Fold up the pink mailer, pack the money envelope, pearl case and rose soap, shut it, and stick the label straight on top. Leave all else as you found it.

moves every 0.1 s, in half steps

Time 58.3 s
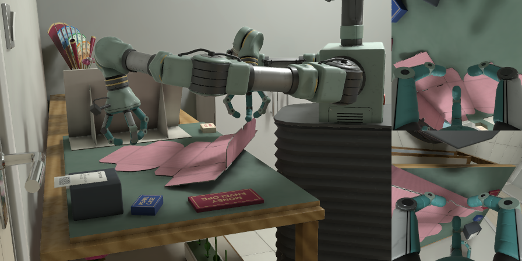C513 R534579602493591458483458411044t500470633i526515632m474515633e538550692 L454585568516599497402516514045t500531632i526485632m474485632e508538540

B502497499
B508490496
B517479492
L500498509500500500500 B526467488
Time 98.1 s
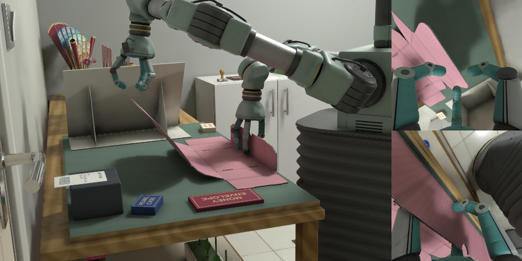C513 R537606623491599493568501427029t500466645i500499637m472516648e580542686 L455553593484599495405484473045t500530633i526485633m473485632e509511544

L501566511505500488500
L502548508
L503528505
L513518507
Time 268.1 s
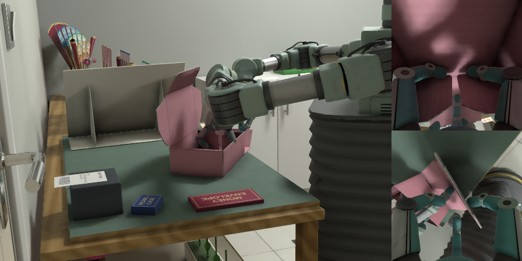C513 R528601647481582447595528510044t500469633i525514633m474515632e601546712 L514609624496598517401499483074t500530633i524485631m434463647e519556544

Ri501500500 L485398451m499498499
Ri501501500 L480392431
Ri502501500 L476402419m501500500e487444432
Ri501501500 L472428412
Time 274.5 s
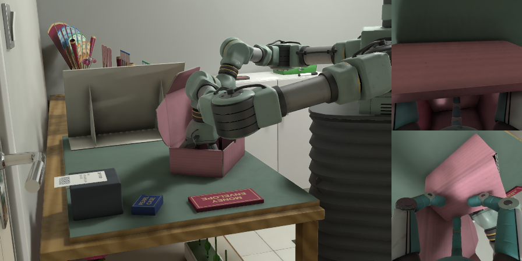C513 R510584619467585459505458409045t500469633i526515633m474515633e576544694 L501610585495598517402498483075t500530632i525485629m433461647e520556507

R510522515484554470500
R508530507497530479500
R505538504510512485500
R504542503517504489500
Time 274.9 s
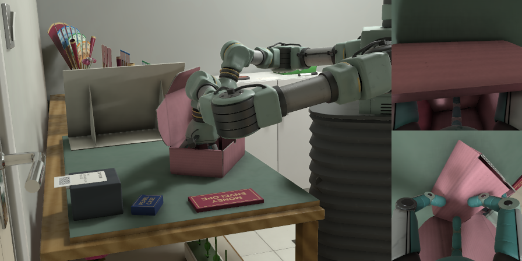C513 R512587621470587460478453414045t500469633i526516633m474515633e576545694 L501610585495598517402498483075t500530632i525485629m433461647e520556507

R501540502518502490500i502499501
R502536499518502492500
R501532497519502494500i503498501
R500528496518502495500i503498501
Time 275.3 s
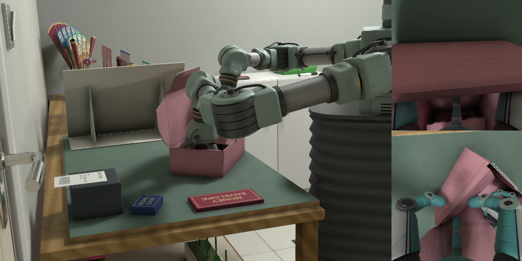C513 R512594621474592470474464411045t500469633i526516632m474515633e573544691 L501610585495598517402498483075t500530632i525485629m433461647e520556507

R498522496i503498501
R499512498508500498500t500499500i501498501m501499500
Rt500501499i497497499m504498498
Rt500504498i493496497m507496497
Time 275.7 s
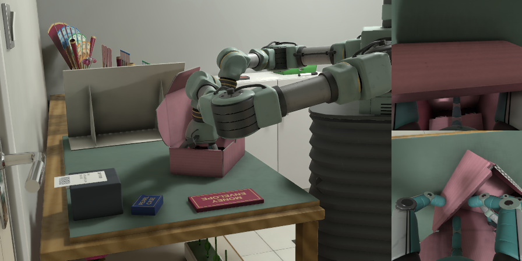C513 R512597621476594476472469409044t500469633i526516632m475515632e571544689 L501610585495598517402498483075t500530632i525485629m433461647e520556507

Ri493495497
Rt500504499i494495498m505497499
Rm502499500
Ri499497500m500500501
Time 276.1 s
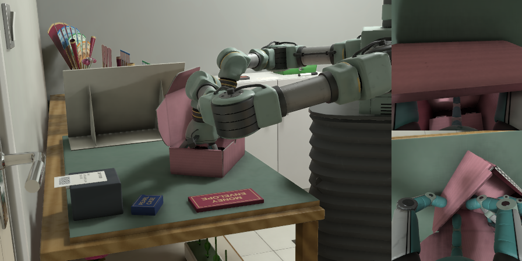C513 R512597621476594476472470409034t500472632i521515631m481511630e571544689 L501610585495598517402498483075t500530632i525485629m433461647e520556507

Rt500501500i501498501m498501502
R499508498504500498500m497501502
R502518495508502493500
R503530494508502489500i501498501m498501500
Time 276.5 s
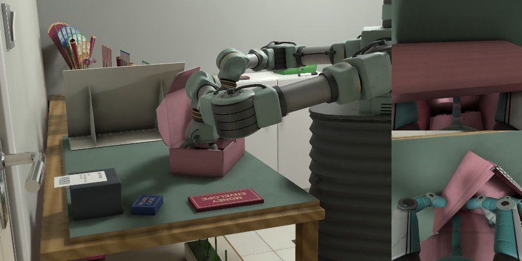C513 R512598620477595478471472408036t500472632i521515631m479512632e570543688 L501610585495598517402498483075t500530632i525485629m433461647e520556507

R505536493507502487500i502498501m499501500
R504528495504500491500t500499500
Ri502499501 L503516501
R502506499 L503496501
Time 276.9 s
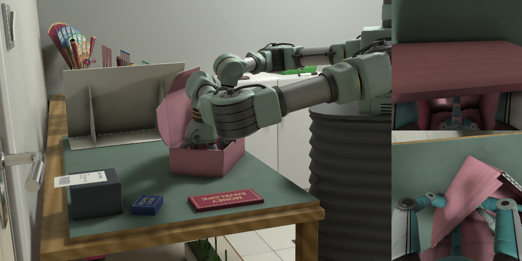C513 R513602620482596481470476408038t500471632i522514632m478513632e568544685 L501609585495598517402498483075t500530632i525485629m433461647e520556507

L504474503
L508462518m501501500
Rm499500500 L516458537m499500498
L524468555m497498498
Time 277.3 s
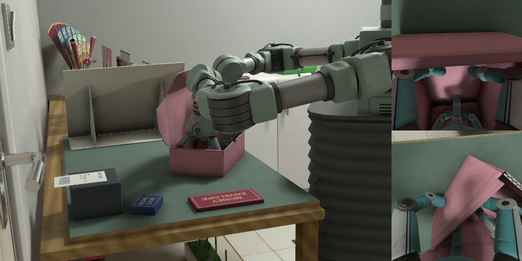C513 R512603620482597481470476408039t500471632i522515632m478513632e568544685 L502605588495599516402498483074t500530633i526485632m435463647e519553509

L527484565m498499499
R504500503 L525498562
L519508551
R504502503 L516516541
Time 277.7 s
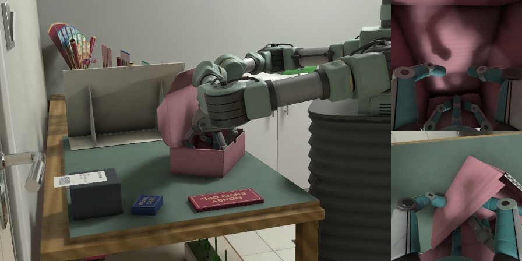C513 R513603620482596481470476408039t500471632i523514632m477513632e568544685 L505605598495599516402498483075t500530633i526485632m435462647e518552518

R504502503t500499500i503500500m497501500 L515520535
Ri503501500m497502500 L512518525m497499500
Rt500499501 L509512516m494497499
Lm492495498
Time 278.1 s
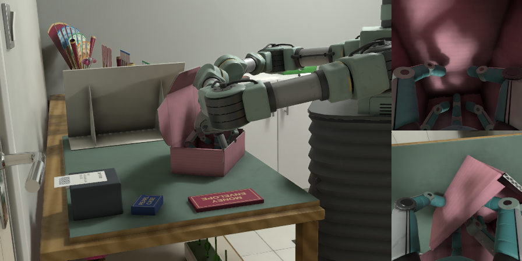C513 R513603620482596481470476408044t500469633i525515632m475515632e569545685 L506607601495599516402498482072t500530633i526485632m437464648e518554522

Lm489493496
Lm487491494
Lm486491494
Rt500502500 Lm486491494
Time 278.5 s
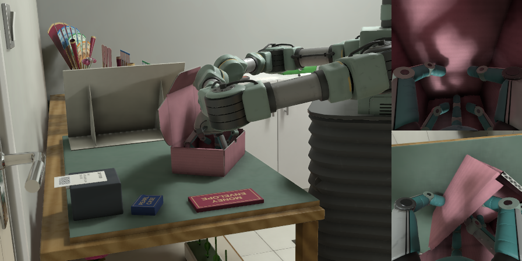C513 R513603621482597481470476408045t500468633i526515632m474515632e569545686 L506607601495599516402498482075t500530633i526485632m434462647e518555523

Lm487491493
Lm488492494
Rt500503499 Lm489492494
R502498499t500501500i496498500m504498500 L506496506m490493495
Rt500499500 L506496511
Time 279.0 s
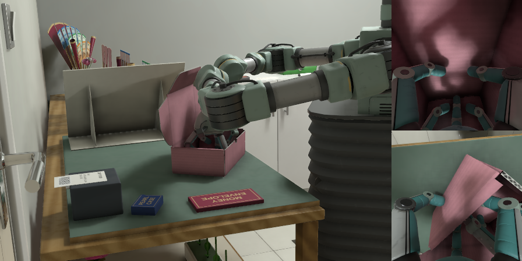C513 R513603621482597481470476408043t500467633i524514632m476514632e569545686 L506608601495599515402497482076t500530633i526485632m433461646e518555523

R503498501t500500501i496498500 L509496516m491493495
R502498504t500501500i496498500m504498500 L510494518m492494496
R502500504500498500500i496497501m504498501 L511494519500500500500
R502500504i496497500m504498500 L510494518m492494497
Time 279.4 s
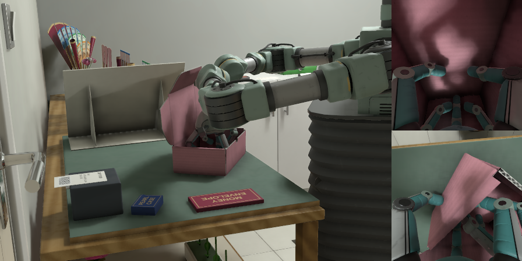C513 R513603622483597481470476408037t500465634i519511633m480512633e569545686 L507607604495599515402497482074t500530633i526485632m435462647e517554525

R502500504i496497500m504497500 L510496518m492495497
R502498504i495497500m504497500 L510496518503500501500m492495497
R504498503m504497500 L510498518m490494497
R503498501i495498500m504498500 Lm489493496
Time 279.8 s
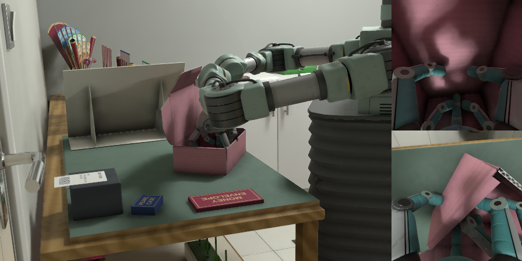C513 R513603622483597481470477407031t500465633i516509633m484509633e569544687 L508607606494599516402497481072t500530633i526485632m438464648e517555527

Ri495497499m504498500 L505498509500500500500m486492495
Ri494497499m504498500 Lm485492494
Ri494497499m504497500 L505496504
Ri494497499m504497500 L505496504
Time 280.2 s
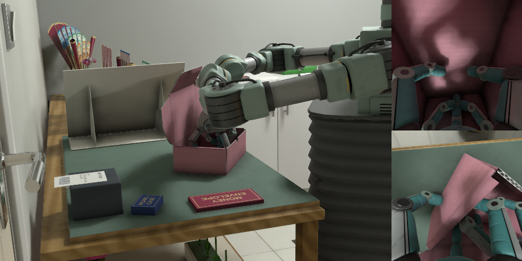C513 R514603622483597481470477407026t500465634i513506634m489506633e570544687 L508607606495599515402497481073t500530633i526485632m437463648e517555528

Ri493497499m505497500 Lm485493494
Rt500503500i493497498m505497499
Ri492497498m506497499
Ri493498497m504498498 Lm485492494
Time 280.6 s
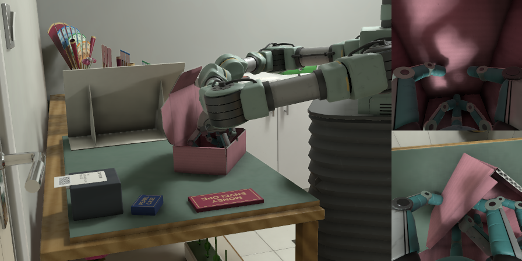C513 R514603622483597481470477407023t500464634i512505636m491504634e570544687 L508607606494599515402497481073t500530633i526485632m436464648e517555528

Rt500507498i491496493m506497495
Rt500513496i485493487m512494489
Rt500518493i479489481m518490483 Lm486492494
Rt500519492i478489480m519490482
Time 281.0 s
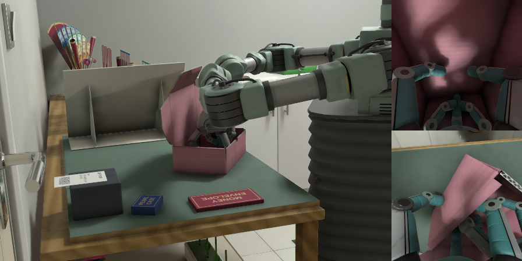C513 R514603623483597481470477407017t500468633i509504633m493503632e570544687 L508607607494599515402497481074t500530633i526485632m436463647e517554528

hold
Ri480490482m518492484 Lm487491494
Rt500514494 Lm486491494
hold
Lm486491493
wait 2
Lm487492494
Lm489493495
Lm490493496
Lm491494496
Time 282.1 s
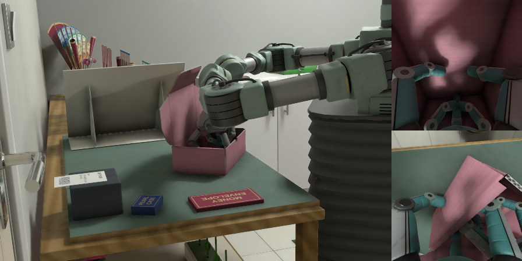C513 R514603623483597482470477407015t500470632i509504633m493502631e569544687 L508607607494599514402497481075t500530633i526485632m435462646e517554528

Lm491495497
Lm492495498
Lm493496498
hold
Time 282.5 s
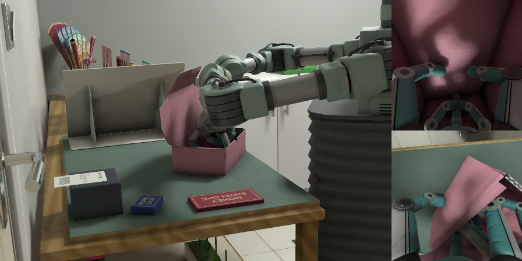C513 R514603622483597482470477407015t500470632i509504633m493502631e569544687 L508607607494599515402497481074t500530633i526485632m436463647e517554528

Lm491495497
Lm490494496
Lm489494496
Lm488493495
Lm487493495
Lm486492494
hold
Lm486491494
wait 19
Lm486492494
hold
hold
hold
hold
hold
hold
Lm486491494
hold
hold
hold
hold
hold
hold
hold
hold
hold
Rt500513495i481491483m517492485 L503504501
R499494498t500510497i490496490m508497492 L502512504
Rt500504500i506505497m492506499 L502520504
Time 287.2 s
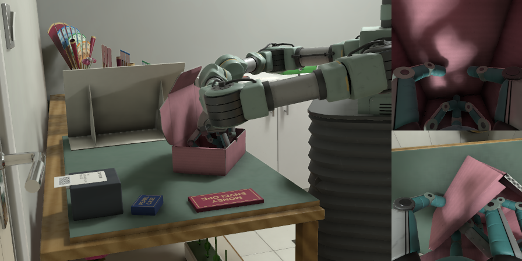C513 R514604623483597482470477407016t500470633i509504633m493502632e569544687 L508608607494599515402497481075t500530633i526485632m435462647e517555528

R500490500496498502500t500500501i516510499m484511500 L501524502502500499500m486492494
Rt500500501i517511499m482512500 L504522503m486494494
R498492501i514509500m485510501
Rt500502500i506504501m493504501 L501514506m490495495
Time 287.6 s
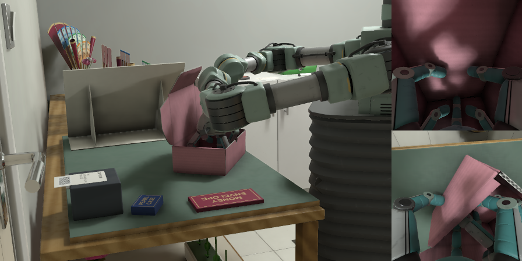C513 R514603622483597480471476407045t500467635i526515632m475514632e570544687 L508609606495599516402498481075t500530633i525485630m432461646e518556527

R497494504i501501501m498501501 Lm491495497
Rt500503498 Lm493496498
Rt500504497 Lm495497499
Rt500504496 Lm496498499
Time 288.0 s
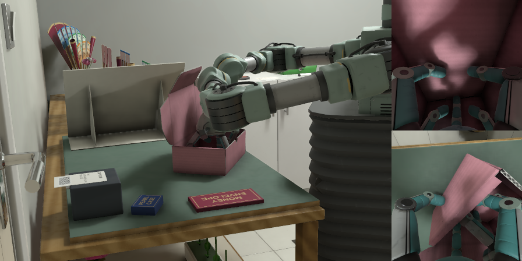C513 R513602623483596480471476407047t500468634i527516633m473515633e570544687 L508609606495599516402498481075t500530633i525485630m433461647e518556527

R501494502
R504474507504500498500t500504497i499500500
R508450514510500497500
R511432519517500493500
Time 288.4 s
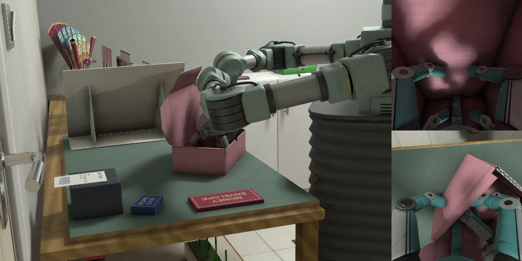C513 R513599624483597482471477407044t500471631i526516633m473515633e570542687 L508609607495598517402499481075t500530633i526485630m433461647e518557527

R511428519522500490500t500500501
R507442521523490492500t500498502
R502458524522478495500
R500476525519466497500
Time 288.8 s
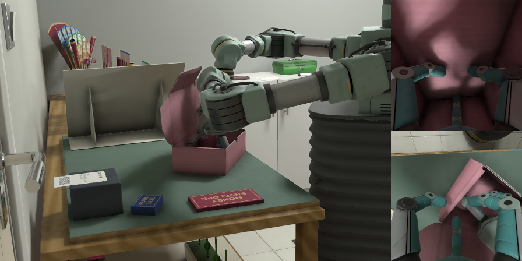C513 R515589627488599493475490404044t500471632i526516633m473515633e568530685 L508609607495598517402499481075t500530633i526485630m433461647e518556528

R496486525515460498500
R496492525513458499500
R496494525514458501500
R496494525514458501500
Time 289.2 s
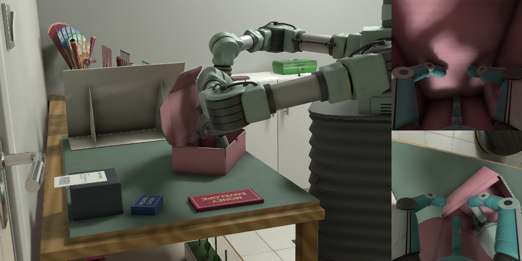C513 R514588631489599499497499400045t500470632i526516633m473515633e568526684 L508609607495598517402499481075t500530633i526485630m433461647e518556528

R496494523514460501500
R498494517510472501500
hold
hold
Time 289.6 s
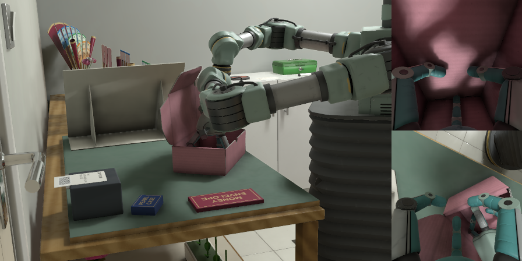C513 R513587634489599504515505401045t500470632i526516633m473515633e568523683 L508609607495598517402499481075t500530633i526485630m433461647e518556527

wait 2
R501498502500500500500
R501500502
R501508502
R504518503
R504524503
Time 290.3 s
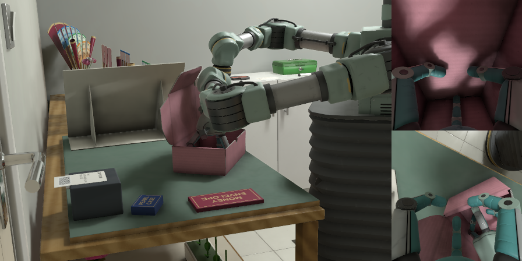C513 R513588634488599504516506401045t500470632i526516633m473515633e568523683 L508609607495598517402499481075t500530633i526485630m433461647e518556527

R504524503
R503522501
R503522501
R503522501
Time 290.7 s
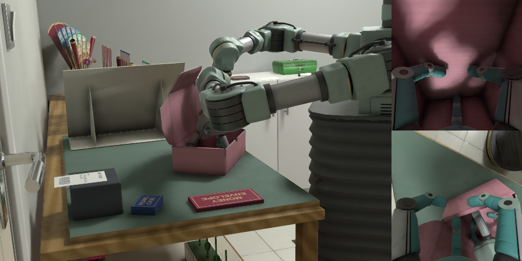C513 R513592634488599504516506401044t500470632i526516633m474514631e568526684 L508609607495598517402499481075t500530633i526485630m433461647e518556528

R504526503
R504532503
R505536504m499502505
R506540506m499503506
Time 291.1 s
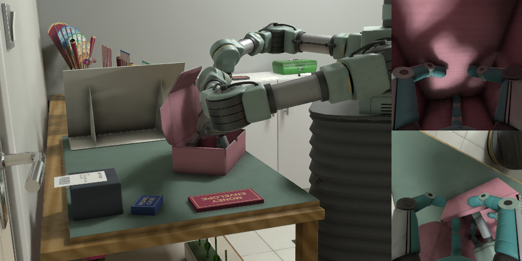C513 R513593634486599503516505401043t500470632i526516633m475513627e568527684 L508609607495598517402498481075t500530633i525485630m433461647e518557528

R506542506m498504509
R508540507m497505510
Rm496505512
R509536509m495506513
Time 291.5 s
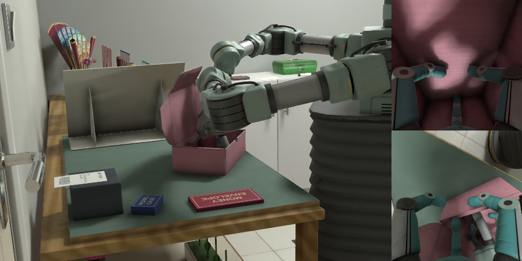C513 R512594633485599502516505401042t500470632i526516633m476513625e568528684 L508609607495598517402498481075t500530633i525485630m433461647e518557528

Rm495507514
Rm494508515
Rm493508516
Rm493508515
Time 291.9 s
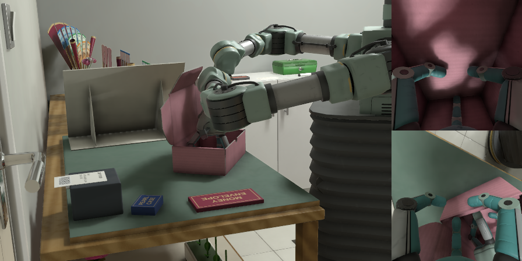C513 R512594633485599502516504401042t500470632i526516633m477513627e568529684 L508609607495598517402498481075t500530633i525485630m433461647e518557528

hold
R511524508 L501504502
R511498508m492509514 L500488496
R512478505504500491500 L497478481
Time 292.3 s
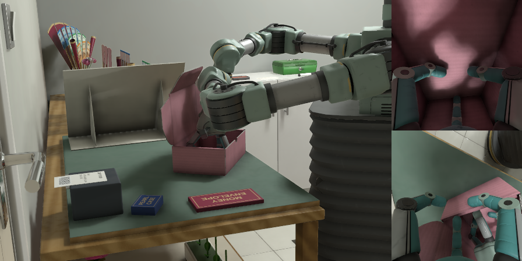C513 R513592634486599502515504401043t500470632i526516633m476515632e568528684 L508609606495599516402498481076t500530633i525485631m432461647e518556528

R514468497504500491500 L489472463m502500500
R520470475502500487500m492506507 L483470441m503501500
R530474451498500485500m494504503 L477472421
R532488446498500483500m501497496 L479478425
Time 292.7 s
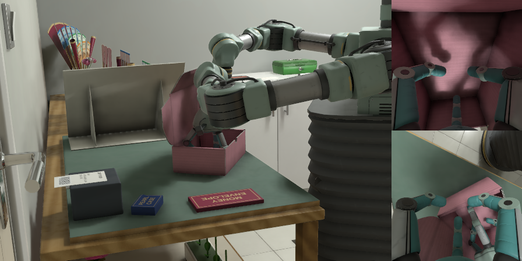C513 R516588630493600502516503401050t500470632i526516633m469522641e567524682 L505605597494599516402497481075t500530633i526485632m434462647e517553520

R523510462m504494493 L485484449
R511526483m504494493
R504532498499500498500
R503528501m501499498
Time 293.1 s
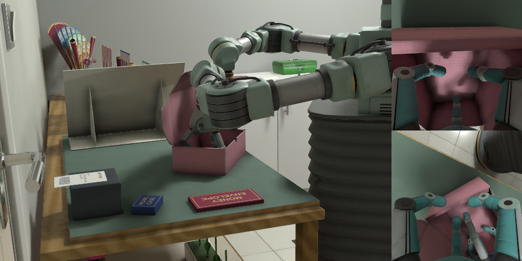C513 R518592626497600501516502401044t500470632i526515632m473515633e565526679 L503604592494599516402497481075t500530633i526485632m434462647e518552514

R501526502
R501532502
R499538503
R498538505i502501506
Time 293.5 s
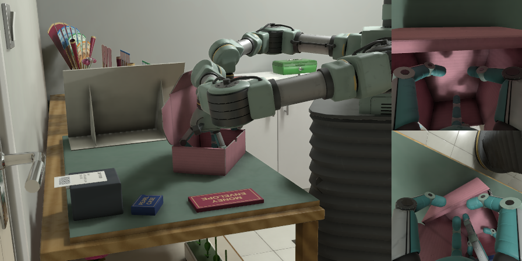C513 R519593626498600501516501401042t500470632i524513626m474515632e565527679 L504603592494599516402497481075t500530633i526485632m434462647e518552514

R497536506i503502508
Ri504503510
Ri504504512
Ri505504513
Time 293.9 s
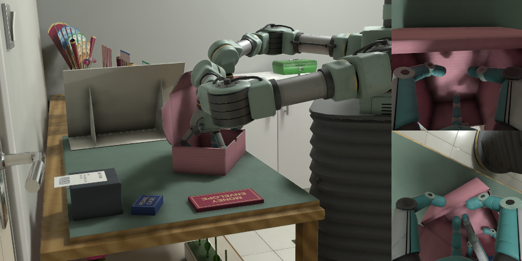C513 R519594625499600500516500401043t500470632i524513625m474515632e564528679 L504603592494599516402497481075t500530633i526485632m434462647e518552514

Ri505505514 L501500502
Ri506506515
Ri507507515
Ri506507515
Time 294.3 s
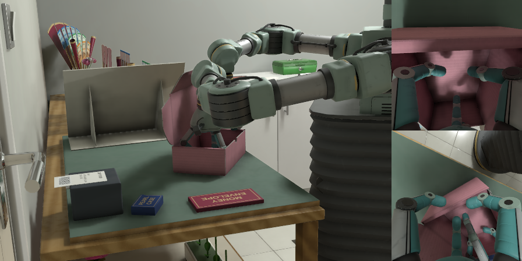C513 R519593625499600500516500401043t500470632i524513628m474515632e564527679 L504603592494599516402497481075t500530633i526485632m434462647e518552515

Ri506507514
L497500504
hold
Ri506508513 L497502506
L497500504
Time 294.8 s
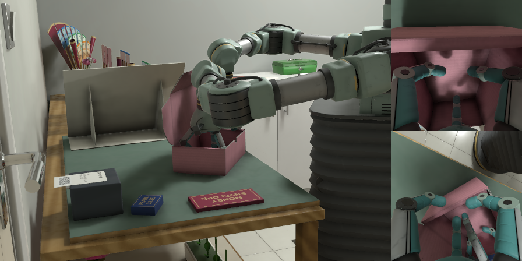C513 R519593625499600500516500401042t500470632i524513628m474515632e564527679 L504604593494599516402497481075t500530633i526485632m434462647e518552515

hold
hold
R496508509i506509513 L500464496
R498478508 L501430490
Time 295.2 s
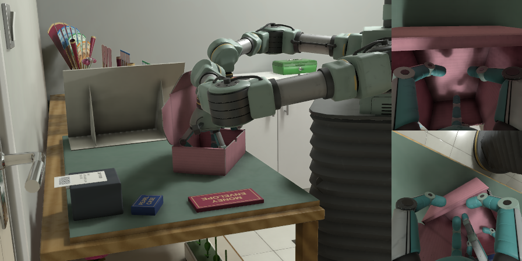C513 R519592626499600500516500401043t500470632i524514631m474515632e564527679 L503601592494599516402497481075t500530633i526485632m434462647e518551515

R503460510i507509512 L503406485
R514452508 L507408480
R533446514 L514424467502500504500
R546446521i499497496 L521442452501500506500
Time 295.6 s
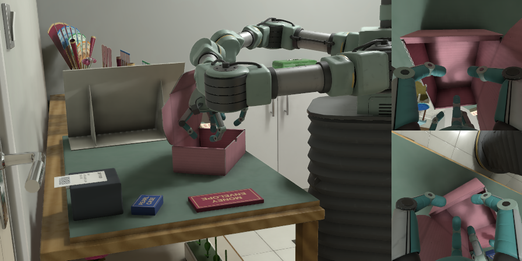C513 R519586627498600501516501401049t500470632i530522641m474515632e566522681 L503589590494599516402497481075t500530633i526485632m434462647e517542512

R539460517i496494493 L529460432503500510500e516492430
Ri497494493 L532474421503500510500
R509492504i498497496 L524486436502500508500
hold
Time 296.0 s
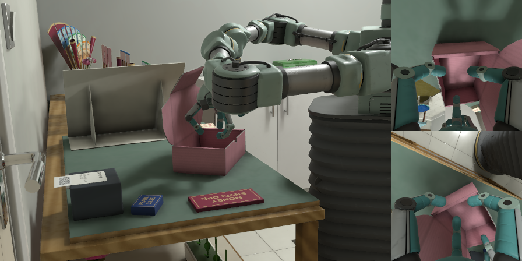C513 R524582629497600501516502401044t500470632i526515633m474515632e569519684 L508584577488598518402492481075t500530633i526485632m434462647e520541500

Ri500500499 L505496488
L502496499500500500500
hold
hold
L503498501
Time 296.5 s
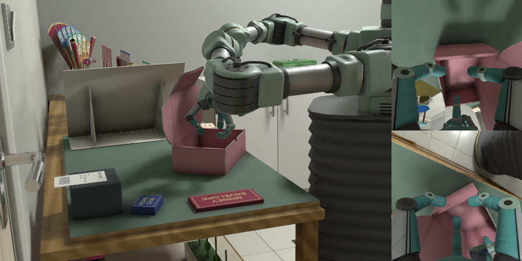C513 R524582630497600501516502401044t500470632i526515633m474515632e570519684 L508583577488598518402492481075t500530633i526485632m434462647e521541498

hold
L504498500
R504498500
L504496500
L504496500
hold
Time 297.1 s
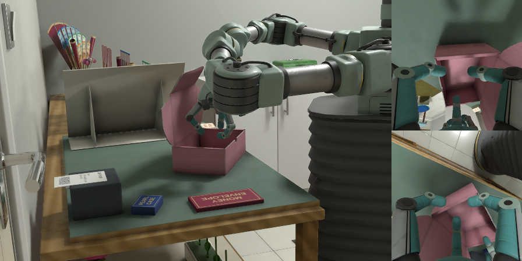C513 R525582630497600501516502401044t500470632i526515633m474515632e570519684 L508583576488598518402492481075t500530633i526485632m434462647e521541498

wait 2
Lt500502502i502499502m499500500
Lt500514510i511494510m498499500
Lt500532515i527484515m497498500
Lt500543511i536479512m496498500
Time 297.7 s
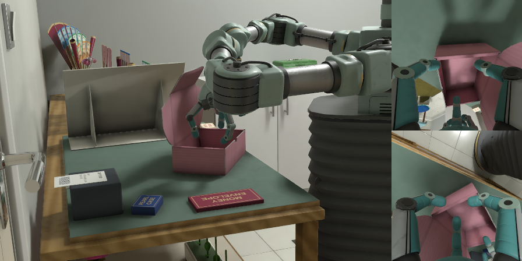C513 R525582630497600501516502401044t500470632i526515633m474515632e570519684 L508583576488598518402492481096t500546644i538478643m432461646e521541498

Lt500535503i532481504
Lt500519499i519489499
Lt500507499
Lt500503499i503498499
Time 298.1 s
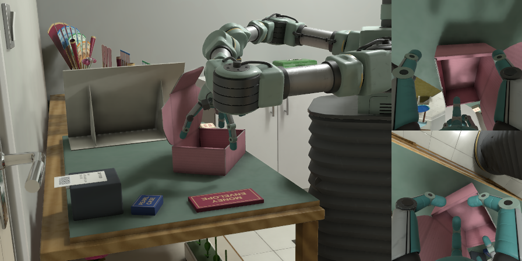C513 R525582630497600501516502401044t500470632i526515633m474515632e570519684 L508583576488598518402492481142t500581647i570460647m429459646e521541498

hold
hold
Rt500498502i502501502m498501502
Rt500488510i511506510m489507510
